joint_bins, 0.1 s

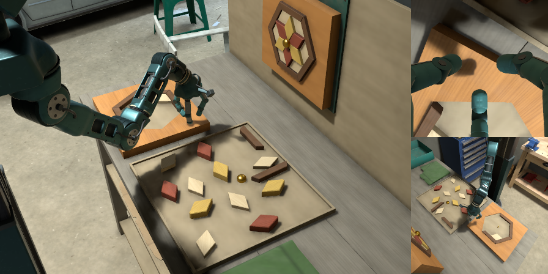R joints -32 36 88 -20 -87 -154, 549 248 91, 1 0 -100, -100 -1 -1, 42, tips 0 -30 152, 25 14 152, -25 15 153. Torso joints 647. Base. Camera 43 -1060 1098, 31 72 -62, 90 -43 -6

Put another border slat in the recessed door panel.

139 134 116 135 136 121 73 128 128 128 128 128 128 128 128 128 128 128 128 128
